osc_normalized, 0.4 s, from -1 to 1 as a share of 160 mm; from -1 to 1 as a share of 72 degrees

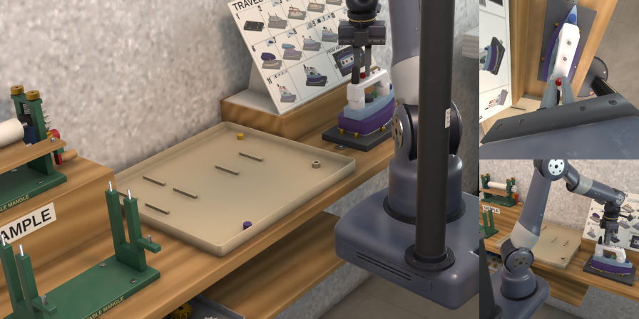R 424 -254 171, 0 0 -100, -82 -57 0, 12. Base. Camera -759 1189 850, 68 -59 -44, -68 -73 -8

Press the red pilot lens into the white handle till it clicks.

[-0.001, 0.000, -0.026, 0.000, 0.000, 0.000, 1.00, 0.000, 0.000, 0.000]
